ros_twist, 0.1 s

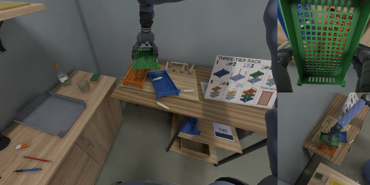R 887 -86 224, 17 -1 -99, 4 100 0, 146, tips 0 -85 177, 15 83 179, -15 83 179. Base. Camera 138 -8 629, 69 -3 -72, -5 -100 0

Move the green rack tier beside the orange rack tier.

twist: {linear: {x: 0.044, y: 0.108, z: -0.178}, angular: {x: -0.02, y: -0.03, z: -0.52}}
gripper: {position: 0.131}
thumb: {thumb_x: 0.000, thumb_y: 0.000, thumb_z: 0.000}
index: {index_x: 0.000, index_y: 0.000, index_z: 0.000}
middle: {middle_x: 0.000, middle_y: 0.000, middle_z: 0.000}
cmd_vel: {linear: {x: 0.000, y: 0.000}, angular: {z: 0.00}}
